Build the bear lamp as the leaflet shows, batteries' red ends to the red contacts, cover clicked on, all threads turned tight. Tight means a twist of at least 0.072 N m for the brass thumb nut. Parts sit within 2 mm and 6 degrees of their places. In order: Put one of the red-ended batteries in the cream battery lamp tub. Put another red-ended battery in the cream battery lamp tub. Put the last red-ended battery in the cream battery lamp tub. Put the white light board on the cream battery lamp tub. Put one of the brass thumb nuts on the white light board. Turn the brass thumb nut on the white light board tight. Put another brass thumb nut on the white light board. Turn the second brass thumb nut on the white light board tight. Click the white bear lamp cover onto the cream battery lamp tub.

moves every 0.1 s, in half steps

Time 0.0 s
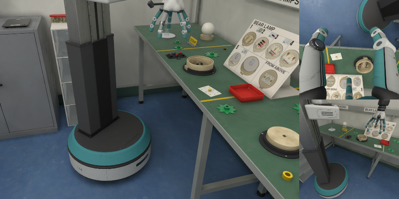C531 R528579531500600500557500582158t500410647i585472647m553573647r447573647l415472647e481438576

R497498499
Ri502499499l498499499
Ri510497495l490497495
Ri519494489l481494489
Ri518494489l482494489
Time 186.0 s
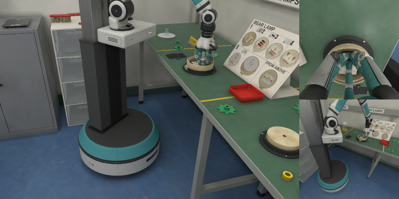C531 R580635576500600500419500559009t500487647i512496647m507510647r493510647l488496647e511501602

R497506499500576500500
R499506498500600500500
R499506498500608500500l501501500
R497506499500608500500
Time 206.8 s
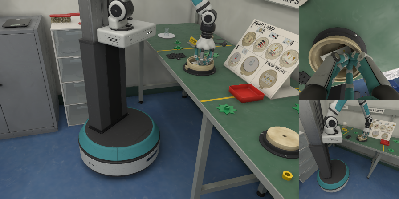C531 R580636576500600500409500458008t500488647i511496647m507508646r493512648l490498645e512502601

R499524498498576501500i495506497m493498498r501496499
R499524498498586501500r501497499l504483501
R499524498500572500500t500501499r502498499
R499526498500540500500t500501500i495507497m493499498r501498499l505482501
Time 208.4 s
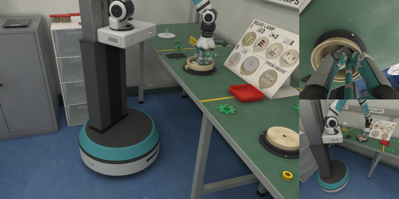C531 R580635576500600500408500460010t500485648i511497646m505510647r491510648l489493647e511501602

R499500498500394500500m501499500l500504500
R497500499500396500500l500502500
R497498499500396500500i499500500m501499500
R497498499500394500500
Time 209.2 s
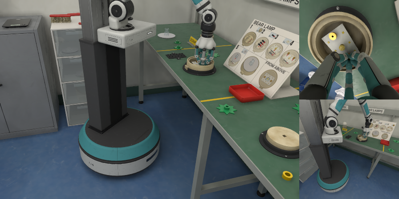C531 R580635576500600500540500408009t500487647i512496647m507510647r492510647l489496647e511501602

R497500499500396500500
R497500499500394500500
R497498499500394500500
R497498499500396500500
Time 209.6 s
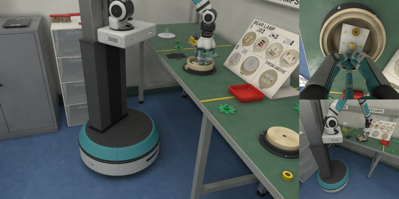C531 R580635576500600500593500462009t500487647i512496647m507510647r492510647l489496647e511501602

R497498499500396500500
R497500499500394500500
R497498499500394500500
R498498501500396500500
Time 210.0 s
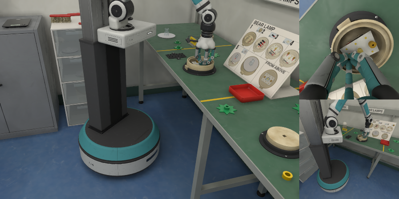C531 R580635576500600500593500538009t500487647i512496647m507510647r492510647l489496647e511501602

R500498500500396500500
R499500498500394500500
R497498499500394500500
R497498499500394500500
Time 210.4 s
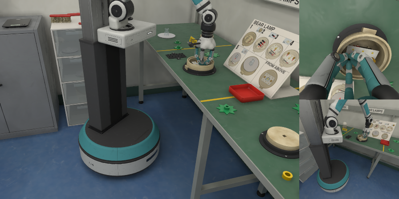C531 R580635576500600500539500592009t500487647i512496647m507510647r492510647l489496647e511501602

R497498499500394500500
R497498499500396500500
R497498499499396498500
R497498499499394498500
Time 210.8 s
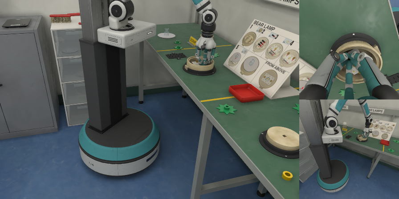C531 R580635576500600500464500593009t500487647i512496647m507510647r492510647l489496647e511501602

R497498499500394500500
R498502501500418500500
R498508501500460500500
R497512499
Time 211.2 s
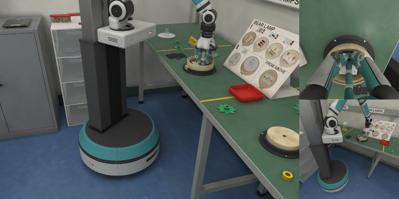C531 R580636576500600500419500559009t500487647i512496647m507510647r492510647l489496647e512502602

R497516499
R497518499502524499500
R497522499500566500500r502498499l500501500
R496524498500582500500m499499500
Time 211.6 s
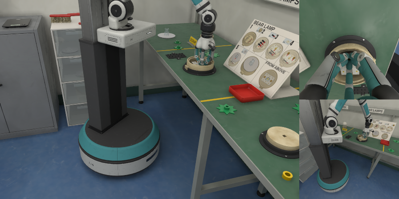C531 R580636576501600500433501574009t500487647i511496647m508509647r494511647l489498646e512502602

R497524499501552502500i498501499l501499500
Ri499502499m497501500
Rm496502500r499496499
R496522498500502500500m495502501l501497501
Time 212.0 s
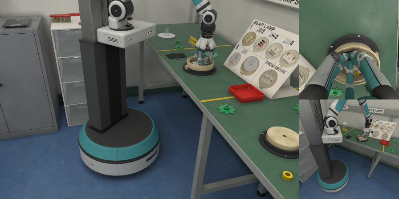C531 R580636576500600500451500587008t500487647i512494647m510507646r495511647l489499646e512502602

R496522498500516500500r498495499l501496501
R496524498500548500500i498503499m494502501
R497524499500562500500m493503500r497494499l502495501
R499524498500540500500i498503499
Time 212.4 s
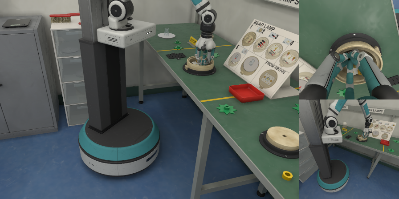C531 R580636576501600500474500597008t500487647i512494648m510505646r496511646l489499646e512502602

Ri498503499m493505501r496494500
Rt500502499r495493500l502493501
Ri499503499m491506501
R498524497501516502500t500503499r494493499l502492501
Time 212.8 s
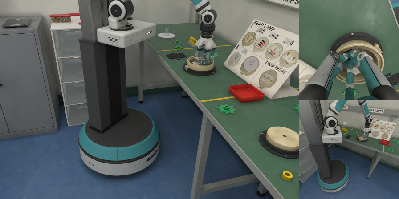C531 R580636576501600500479500598007t500487647i513493648m510505646r496510647l489499646e512502602

R498524497501548502500m490507501r493493499
R498524497498562501500m490508501l503492501
R498524497498542501500t500504499m490509501r492493500l503491501
Rm489509501r492493500
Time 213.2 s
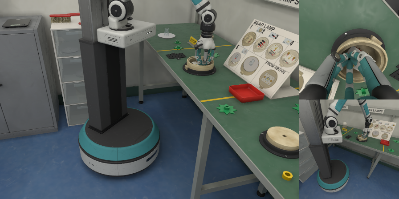C531 R580636576501600500510500599006t500488647i513493648m509506646r495509647l489499647e512502602

R498526497t500504498m489510501r495495500l502491501
Rt500503498m488510501r498498500l502490501
R498526497501516502500m488511500l502490500
R498526497501548502500m487511500
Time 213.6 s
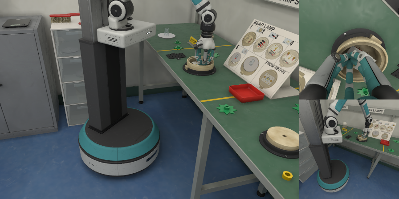C531 R580636576501600500514500599005t500489647i513494648m509506647r495509647l489499647e512502602

R498526497501562502500m487512500r497498499l502489500
R498526497500542500500r498498499
Rl501496500
Rt500501499i497502499r503499500l500501500
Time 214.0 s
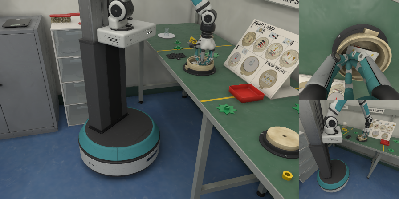C531 R580636576501600500541499591007t500490646i513495648m504510646r491509647l489495647e512502602

Ri496502498r503499499l499501500
R497524499499518503500m492508501r503499499l500501499
R499524498499558503500i496502498l500501500
R499524498500592500500i496502498m493507502
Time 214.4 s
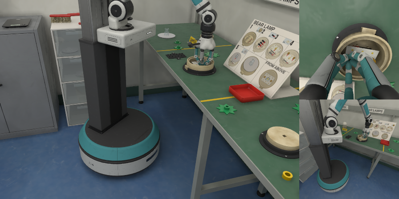C531 R580636576500600500557500582007t500490645i512496647m504510646r491510648l488497647e512502602

R499524498500606500500t500500501i497501499m493507502l501500500
R498524497500606500500t500499501i498501499r503498499l502499499
R498524497501578502500i498500499m493507501l503498499
R498522501501536502500t500497502m500496498r503498498l502499499
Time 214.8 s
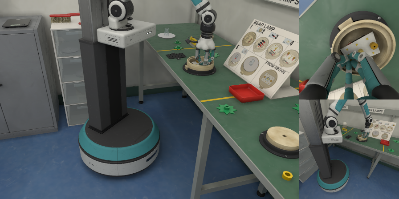C531 R580636575500600500596500529010t500492644i513496648m502518649r491511648l488497647e512502601

Rt500496503m503492497
Rt500495503i496502498l502499499
R497522502502504499500t500495504i495502498m500495498l502499500
R497522502502534499500t500494504m500495498l503499500
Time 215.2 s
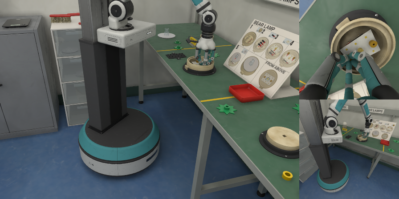C531 R580636575500600500597500525008t500492644i513495648m505515648r492510647l488497647e512502601

R497522502502574499500i494503497
R498524504500600500500t500493504m500495498l502499499
R498524504500608500500t500492505i493506497m500495498l502500499
R501524504502598499500m499494498
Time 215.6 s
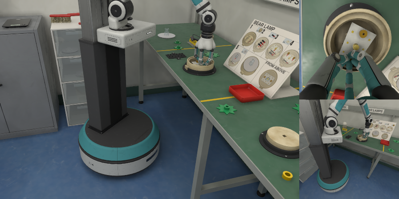C531 R579636575500600499593500463008t500492645i512492647m508513648r493510647l488497647e512502601

R501522504502560499500t500491505i493508497
R502524503500524500500t500491505i493509497m496494497l502500499
Rt500490505
R501524502t500489506i494510496m495494496
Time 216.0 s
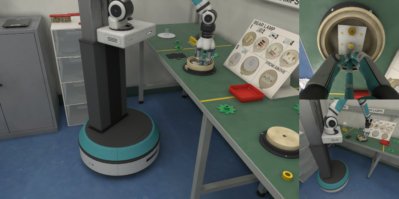C531 R579636576500600500581500441007t500492645i511493648m509511648r494510647l488497647e512502601

R501524502502512499500i494511496m495494496
R501524502502550499500t500488506i494511495m494494496
R501524502500588500500i495511495
R500524500498604501500t500487506i495512495
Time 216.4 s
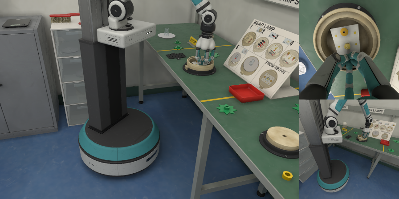C531 R580636576500600501558501418005t500491646i511494647m508508646r493510647l488497648e512502601

R500526500498608501500t500486506i498506498
R500526500500586500500i499504499m493498497
R499526498500544500500t500486506i500503499r500498500
Ri500502499m493499498
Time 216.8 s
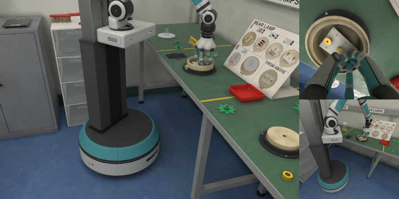C531 R580636576500600501505501400005t500491646i513495648m508506646r494511647l487497648e512502601

Rt500485507m493500499l503499499
Rr500498499
R498524501498526501500m493501498r500498499l504499498
R498526501498568501500t500485506m493502498
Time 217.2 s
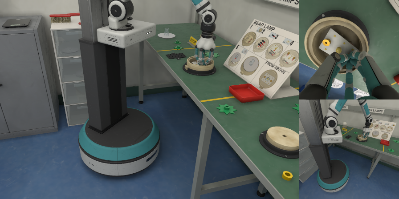C531 R580636576500600500492500400005t500490646i514495648m507506646r493510647l488497648e512502601

R498526501500596500500m493502499
R497526499500606500500i498502499m493502499l505499498
R497524499501604502500t500485507m493503499
R497524502501570502500t500500501l506498498
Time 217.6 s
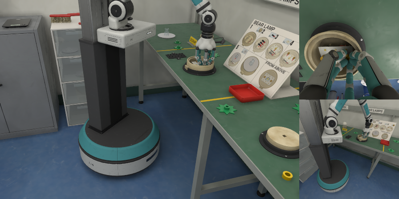C531 R580636575500600500429501430014t500476652i514495648m507505645r495511647l486500647e512502601

R497524502500530500500t500510496m494505500l507496498
R497522502t500512495m493506501
Rr498496499
R497522502501506502500t500505497i497502499m493507501r497495499l508495498
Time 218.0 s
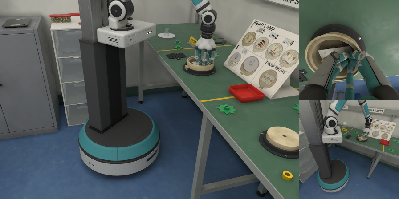C531 R580636576501600500425500434009t500485648i514495648m507506645r495512647l486501646e512502601

R497522502501534502500t500505497m493507501l509494498
R497522502500562500500t500506497m493508502r497494499l509494499
R497522502500552500500r496493499
Rt500506497m492509502r497494499l510492498
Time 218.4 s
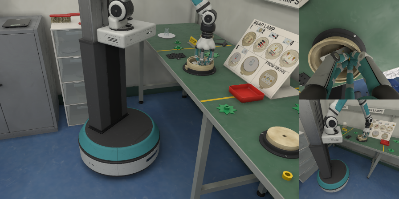C531 R580636576500600500409500459007t500488647i513495648m507506645r495512647l486503647e512502602

Rl510490498
Rt500505498m492510502r498496499l511489497
R497522502501508502500t500505498i498502499l511488497
R497522502501536502500m492511503r499496499l512487497
R496524501502562499500m491511503l512487497
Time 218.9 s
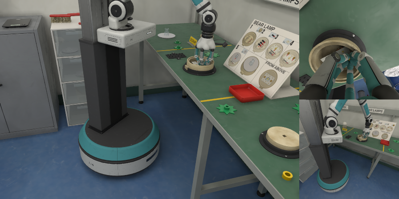C531 R580636576500600500405500468007t500490646i513495648m507506646r495513647l487503647e513502602

R496524501502552499500m491512503r499496499l512486497
Rr499496499l512485497
R498524501501508502500m492513503l512484496
Rt500502499l512483496
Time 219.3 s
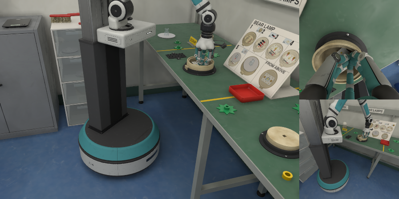C531 R580636576500600500401500490006t500491646i513496648m505508646r494513648l488503647e512502601

Rm494513503l512482496
R498524501500506500500t500501500m498505500
R497522499500526500500t500500501m500496497l512481496
R497522499500548500500t500499501i497499499m501492496l512480496
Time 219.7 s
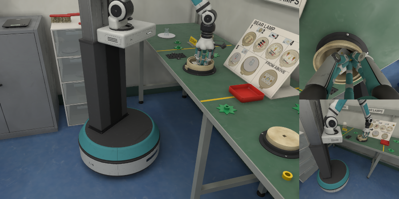C531 R580636576501600500400501497011t500492645i513497648m504517649r491513649l489501646e512502601

R499522498498540501500t500498502l512480496
R498524497499518503500i496499498m501495498l511480496
Rt500497502i495500498m501495499l510481497
Rt500496502l501494501
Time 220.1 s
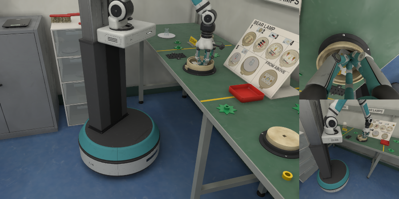C531 R580636576501600500401501514008t500492645i513496648m506513648r492511648l490495646e512502602

R498522497t500493502m501496499r501499499l497499501
R498514497t500488502i499499497m503499498r498502498l493500500
R498506497t500483503i503497497m506502498r496506498l490498500
R498498497t500479503i507496497m509505498r494509498l489498500
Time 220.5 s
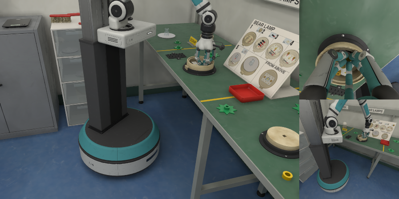C531 R580637576500600500401500515020t500479647i511496644m510513646r490513646l483495646e512502602

R496488498500502500500t500490501i510496500m508506499l492498501
R496486498t500500499i511496502m503505501r498503501l496499501
R497486499t500505499i507498502m500502501
R498490501t500509496i493503497m493493496r506492496l511503494
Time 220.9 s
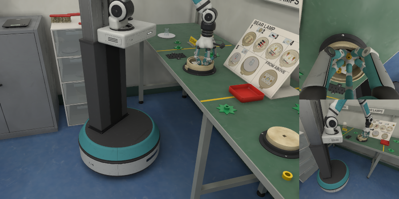C531 R580634576500600500401500515030t500476646i522492645m514518646r487518646l478494647e511501602

R498492501t500519489i475509485m483478484r515479484l527508482
R497496499t500526483i464513474m478471473r521471473l536511471
Rt500495504i508498505m505507505r495507505l491496505
Rt500493504i507499505m503505504r497504504l493498506
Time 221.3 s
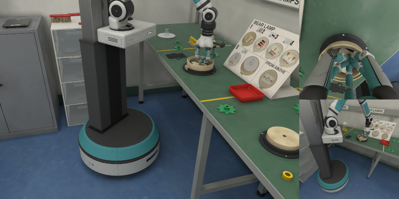C531 R580633576500600500401500515010t500485643i510496641m507509641r493510642l491496640e510501602

Rt500503499i495503498m496495497r505494497l504502499
Rt500495503i508498504m505507504r496506504l491498505
hold
R497496499t500492504i511497505r493509505
